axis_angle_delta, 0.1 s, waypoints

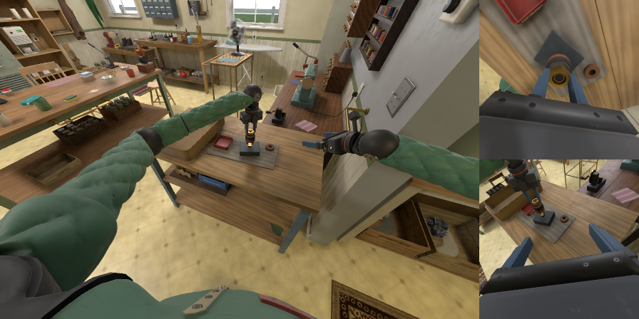R 688 -231 1089, 72 49 -50, 56 -83 0, 110. L 888 47 961, 0 0 -100, 52 -86 0, 35. Base. Camera 146 7 1487, 69 10 -71, 13 -99 0

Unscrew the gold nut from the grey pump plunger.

right position: 0.0 0.0 0.0; rotation: 0.75 0.29 -0.60 0.9
left position: -0.2 0.0 0.0; rotation: 0.00 0.00 1.00 38.2; gripper: 0.0
base: 0.0 0.0 0.0
